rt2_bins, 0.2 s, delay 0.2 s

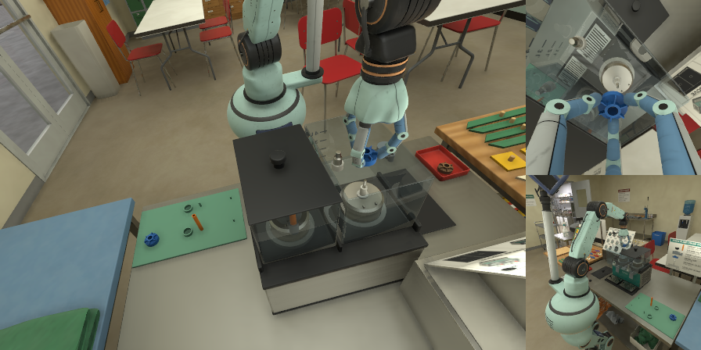R 535 89 1078, 0 -1 -100, 98 22 -1, 37, tips 0 -27 146, 22 12 146, -23 13 146. Base. Camera 868 -133 1418, -71 5 -70, 21 97 -15

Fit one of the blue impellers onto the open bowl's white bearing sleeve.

0 128 128 127 128 128 128 215 128 126 129 131 129 129 125 129 130 128 128 128
